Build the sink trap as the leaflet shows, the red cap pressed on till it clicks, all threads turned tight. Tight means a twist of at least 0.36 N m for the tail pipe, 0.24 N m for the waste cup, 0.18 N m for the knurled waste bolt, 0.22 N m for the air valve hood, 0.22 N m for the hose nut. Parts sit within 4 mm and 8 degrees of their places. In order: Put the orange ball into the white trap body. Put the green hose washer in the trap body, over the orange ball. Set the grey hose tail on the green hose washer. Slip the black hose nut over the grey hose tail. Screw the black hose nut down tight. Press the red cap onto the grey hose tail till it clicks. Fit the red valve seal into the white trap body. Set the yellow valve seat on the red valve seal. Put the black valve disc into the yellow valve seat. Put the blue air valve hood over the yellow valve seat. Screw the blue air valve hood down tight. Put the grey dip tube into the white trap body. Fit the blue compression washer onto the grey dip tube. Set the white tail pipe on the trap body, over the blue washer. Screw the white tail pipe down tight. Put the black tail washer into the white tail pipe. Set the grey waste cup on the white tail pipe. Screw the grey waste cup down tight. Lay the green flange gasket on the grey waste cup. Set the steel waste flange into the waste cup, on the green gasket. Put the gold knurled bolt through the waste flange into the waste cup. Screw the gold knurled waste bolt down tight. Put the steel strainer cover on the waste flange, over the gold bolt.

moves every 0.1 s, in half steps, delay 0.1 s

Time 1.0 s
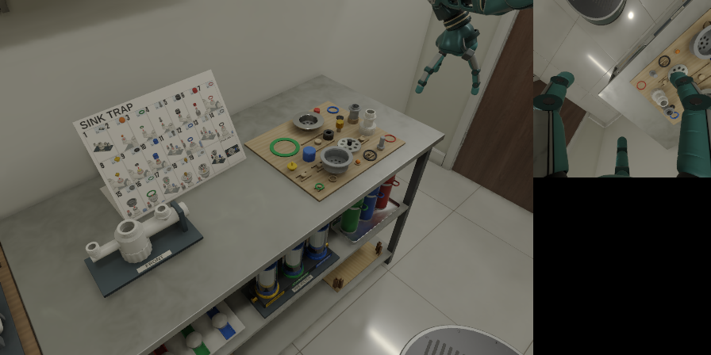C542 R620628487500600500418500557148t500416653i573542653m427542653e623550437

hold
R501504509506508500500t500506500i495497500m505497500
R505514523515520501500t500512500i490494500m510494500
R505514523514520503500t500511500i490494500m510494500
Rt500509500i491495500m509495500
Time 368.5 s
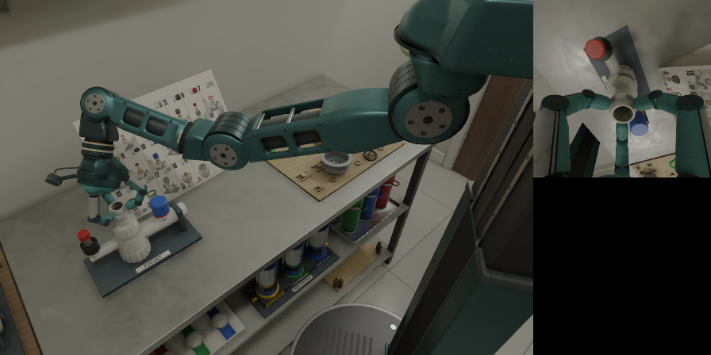C542 R412652391500600501519499598036t500473637i523513636m477513637e480605391

R502520501500518500500
R502516501500558500500i500500501
R500514500500582500500
R500514500501600498500i501501502
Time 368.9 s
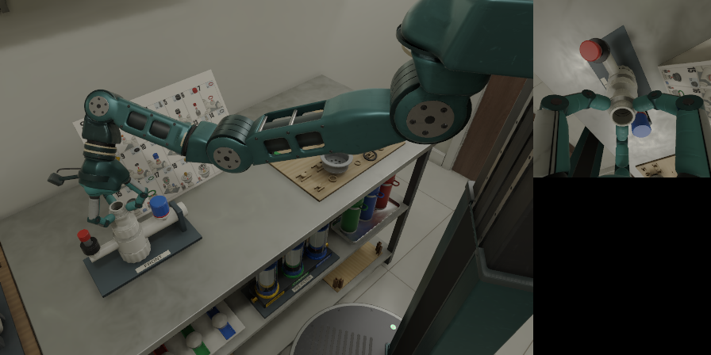C542 R412654391499600501538499592035t500473636i522513635m478513635e481607391

R501514498499616497500m499501503
R501514498498622499500i503501503
R501512498499618502500m498501503
R499502497501578503500m498501503
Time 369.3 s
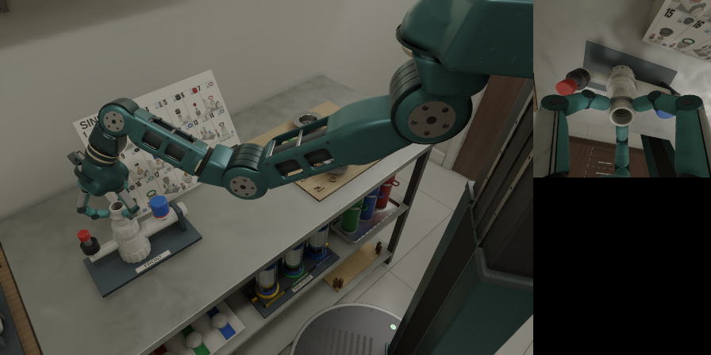C542 R413654391501600500593499535034t500473636i521512635m478513635e487620386

R499492497500528500500i503502504m497502504
R499490497500464500500i503502503
R500494500500412500500i501501501m499501501
R501498503499388502500i499500498m501499498
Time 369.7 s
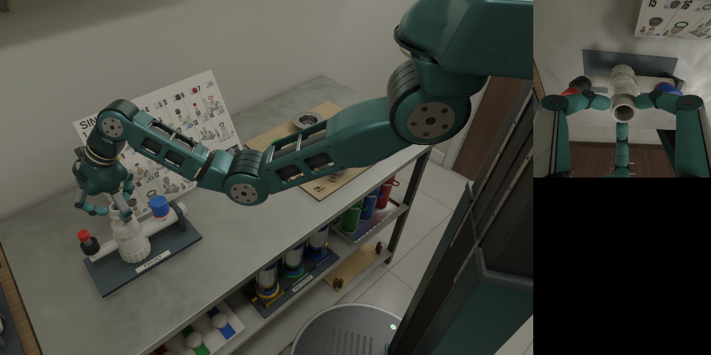C542 R412652390501600501594499533039t500473636i524514639m476514639e488622384

R499498502499382502500
R497498501499388502500
R497498501499398502500
R498506499498422499500
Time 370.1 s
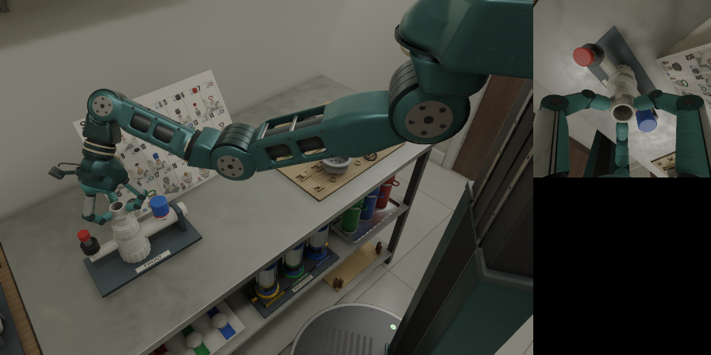C542 R412652391500600501539499592037t500473636i523513637m477513637e483611390

R500518500498460499500
R502522501500504500500
R502516501502550501500
R500514500500580500500t500501500
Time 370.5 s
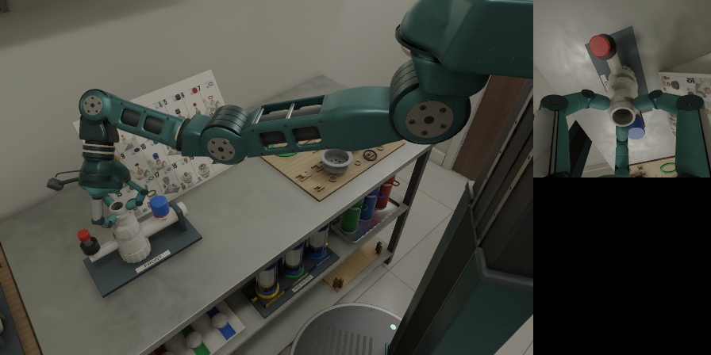C542 R413654391500600501521499598036t500472637i523513636m478512634e479602392

R498514499500598500500m498501503
R500512500501614498500t500502500
R501512498500622500500m498501504
R501512498500620500500
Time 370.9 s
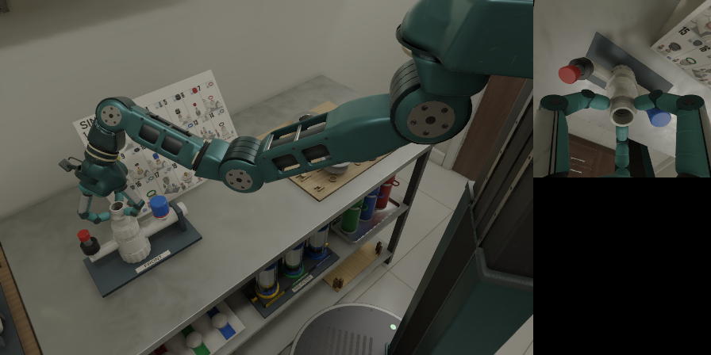C542 R413654391501600501581499558036t500473637i523513636m479512634e486617388

R501504498499588502500t500503500m497502504
R501492498m497502505
R500490500502476501500t500503499i499499500m496502504
R500492500502420501500m497502503
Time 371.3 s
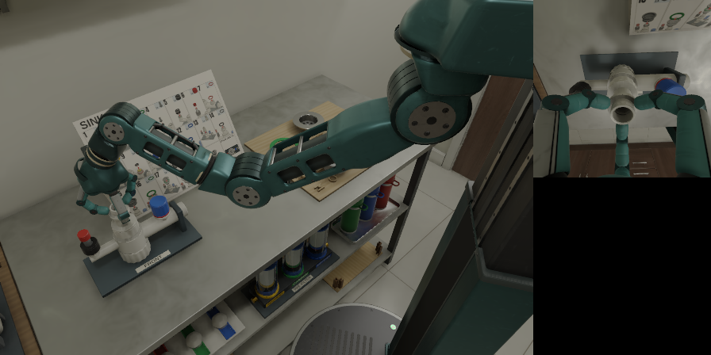C542 R412653391501600500599499516037t500474637i524514637m477513638e489623383

R501496503500390500500t500500499m500500499
R499498502500382500500t500499500m502499498
R497500501499388502500m502499497
R498500499497398501500
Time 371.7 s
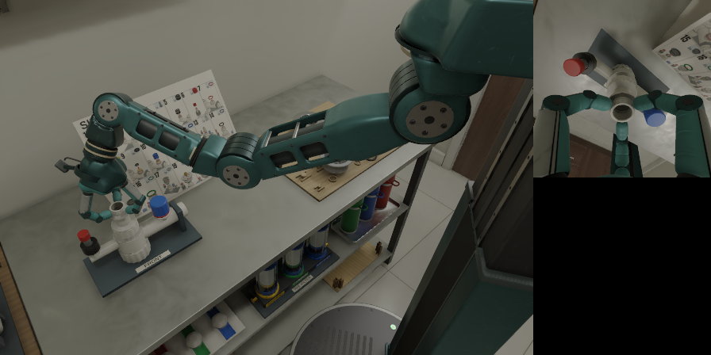C542 R413652391501600501559499581036t500475636i522513636m477514638e485615389

R498502499498414499500
R500512500500450500500
R500522500500494500500
R500518500500542500500
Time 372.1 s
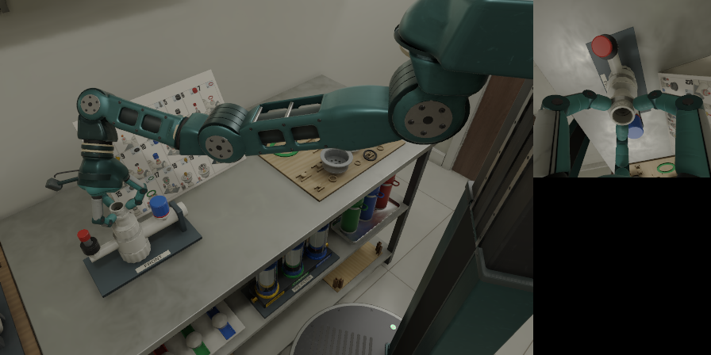C542 R412654391500600501513499599035t500474636i522513636m477513636e479601392

R502516501500576500500t500499501i501500501m500500501
R502516501501596498500
R501516498499610497500
R501516498501620498500
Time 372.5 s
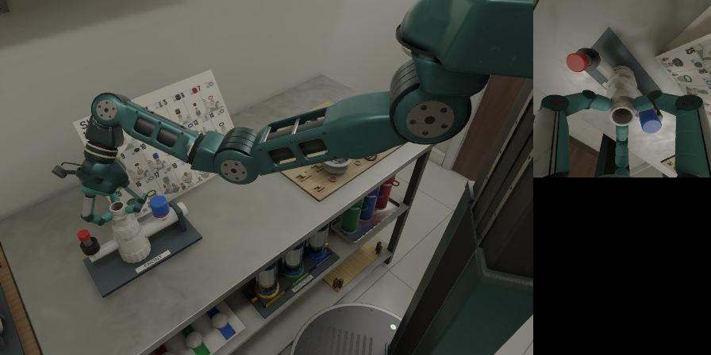C542 R412654391500600501563499577035t500474635i522513636m478513635e484613390

R501516498500624500500t500499502i502501502m499500502
R501516498500596500500
R501516498500548500500
hold
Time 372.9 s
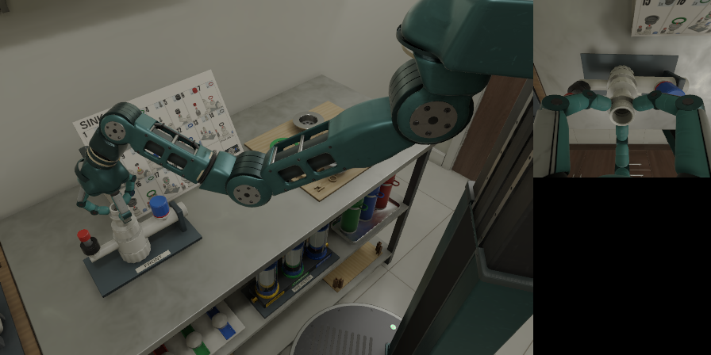C542 R412654391500600500599500515035t500474636i522513636m478513636e489623384

R499516497500504500500t500498502m499501502
Ri503501502
Rm499501503
R499508497i503502503
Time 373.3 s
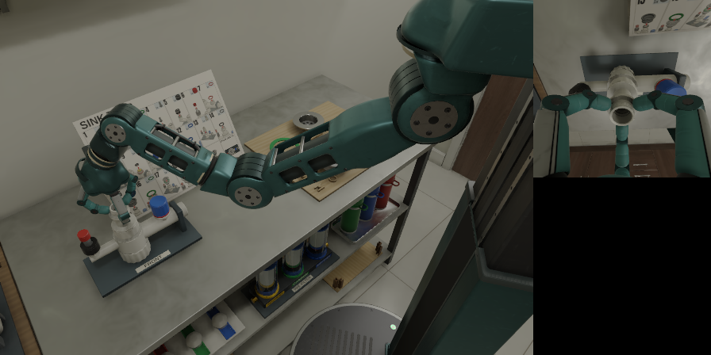C542 R412654391499600500599501512035t500474636i522513636m478513636e489623383

R499496497499502497500t500498503
R499492497499476497500
R500494500501428498500t500499500m498501501
R501496503500394500500t500501498i499499499m500500499
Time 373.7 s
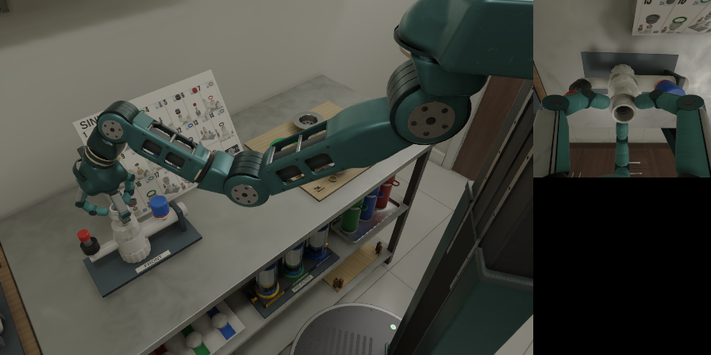C542 R412653390501600500597499526039t500472639i525514638m477513638e488622383

R501498503499382502500i498499498
R499498502497386501500t500501499m501500498
R498500499497394501500
R498502499499408502500
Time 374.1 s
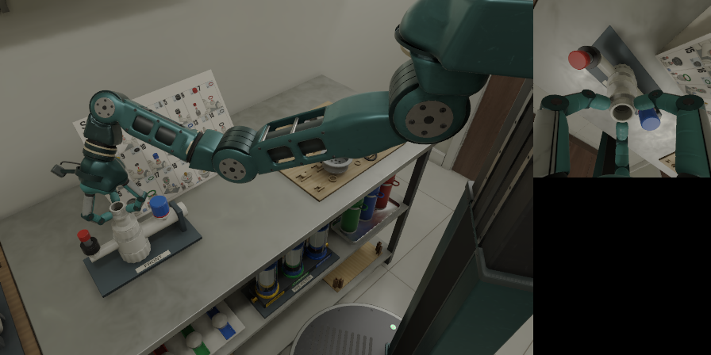C542 R413652391501600501546499589037t500473637i523513637m477513637e483612390

R498512499500444500500
R500520500500486500500
R500518500500532500500
R500514500500570500500m500500502
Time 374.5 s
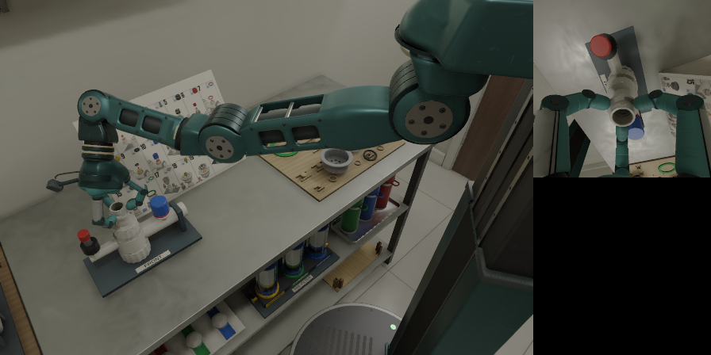C542 R412654391500600501517499598036t500473637i523513637m478513634e479601391

R500512500500592500500
R501512498500608500500t500502500m499501504
R501512498500618500500m498501504
R501512498500622500500t500502499
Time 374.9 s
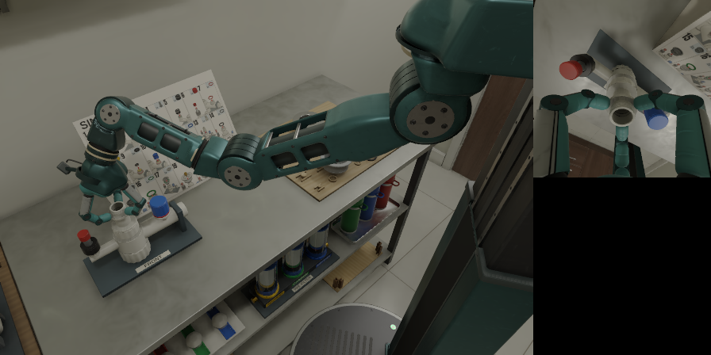C542 R413654391501600501576499565036t500472637i523513637m479512634e485616389

R499512497500604500500m497502504
R498512499499560502500t500503499m496502505
Rt500503499
R500512500502506501500m496503505
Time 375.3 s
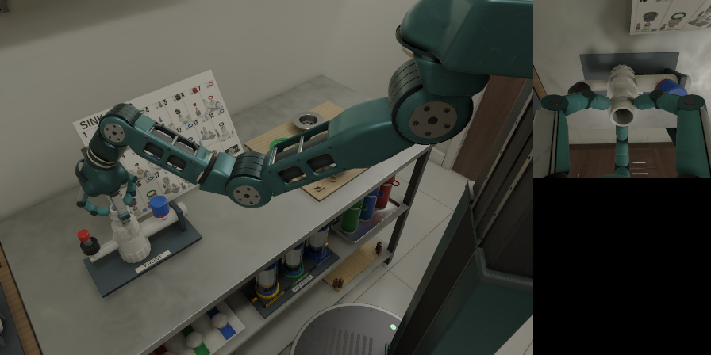C542 R412654391500600499599500513036t500473637i524514637m479512635e489623383

Ri498499499m495503505
Rt500503499m495503506
R501510498500484500500t500502499i499499499m493504506
R501500498501440498500
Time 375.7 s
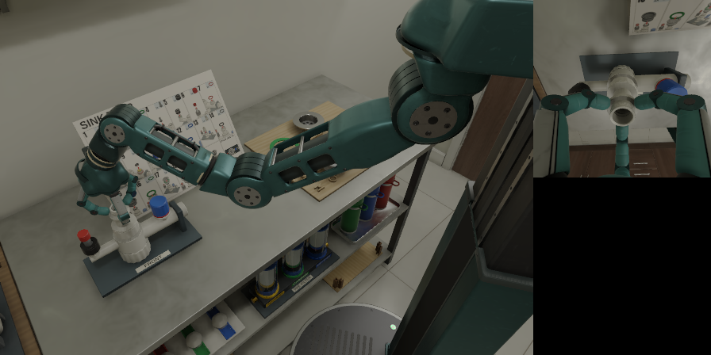C542 R412654391500600500599500513036t500473637i524514637m479512635e489623383

R500494500503402499500m492505506
R502496501500386500500t500501499
R502498501499386502500t500499500i501500500m499501500
R500498500499392502500t500498500m503498496
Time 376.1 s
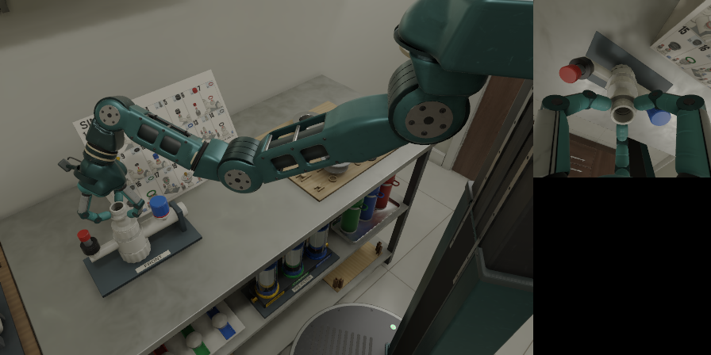C542 R413653391501600501567498574040t500474636i523513636m472516641e486617388

R497498501497404501500m504498496
R498498499497440501500
hold
R502502501500496500500
